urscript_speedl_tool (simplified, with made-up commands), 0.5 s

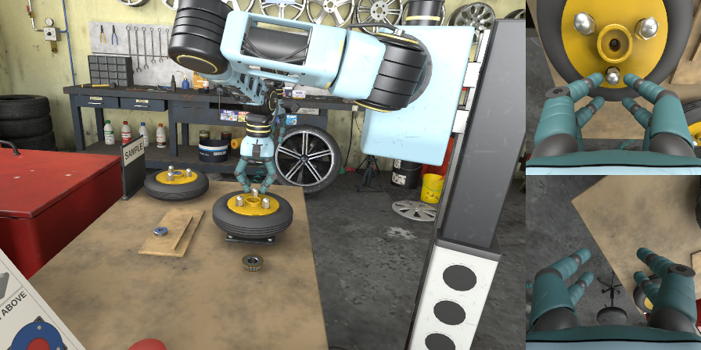R 37 255 1048, 0 100 0, -49 -1 -87, 58, tips 18 -37 131, 19 37 131, -19 37 131, -19 -37 131. L -3 321 817, 0 100 0, -100 0 3, 24, tips 18 20 131, 19 -20 131, -19 -21 131, -19 20 131. Base. Camera 426, 2 34 94, 100 -5 0

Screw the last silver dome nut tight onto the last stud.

right: speedl(in_tool([0.000, 0.000, 0.000, 0.00, 0.00, 0.00]), a=5)
right: rq_move(122)
right: set_thumb([0.000, 0.000, 0.000])
right: set_index([0.000, 0.000, 0.000])
right: set_middle([0.000, 0.000, 0.000])
right: set_ring([0.000, 0.000, 0.000])
left: speedl(in_tool([0.002, 0.017, 0.001, 0.00, 0.00, -0.90]), a=5)
left: rq_move(201)
left: set_thumb([0.000, 0.000, 0.000])
left: set_index([0.000, 0.000, 0.000])
left: set_middle([0.000, 0.000, 0.000])
left: set_ring([0.000, 0.000, 0.000])
set_base([0.000, 0.000, 0.000])
